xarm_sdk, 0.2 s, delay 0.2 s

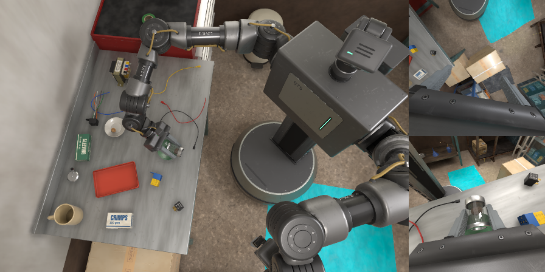R 531 -236 46, -26 70 -66, 86 48 17, 43. L 562 242 390, 0 0 -100, 0 100 0, 110. Base. Camera 641 106 1135, -20 -27 -94, -77 64 -2
right.set_servo_cartesian([531.4, -236.4, 46.1, 165.6, -46.8, 129.4])
right.set_gripper_position(335)
left.set_servo_cartesian([561.9, 242.5, 390.4, 180.0, 0.0, 180.0])
left.set_gripper_position(850)
base.move(0.0, 0.0, 0.0)

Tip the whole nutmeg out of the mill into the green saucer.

right.set_servo_cartesian([533.4, -237.6, 45.7, 161.6, -56.0, 132.6])
right.set_gripper_position(259)
left.set_servo_cartesian([561.7, 243.5, 390.3, 180.0, 0.0, 180.0])
